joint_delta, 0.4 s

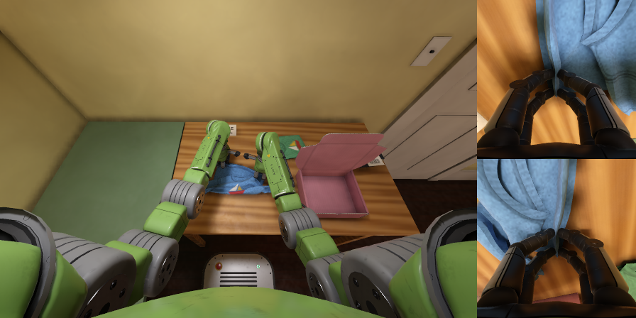R joints -12 1 36 59 140 119 170, 514 -109 18, 1 0 -100, 95 -31 1, 2, tips 19 -9 147, 18 9 147, -18 9 148, -18 -9 148. L joints -13 15 39 33 33 -105 28, 575 80 18, 1 0 -100, -95 31 -1, 1, tips 18 7 148, 18 -10 148, -18 -10 148, -18 8 148. Torso joints 765. Base. Head 0 57. Camera 102 0 798, 54 0 -84, 0 -100 0

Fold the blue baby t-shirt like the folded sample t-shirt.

R500501497498502497501498t500530481i500459470m500458469r500542469 L500503495497499503498499t500469480i500543469m500545468r500458469 B500500500 E500500
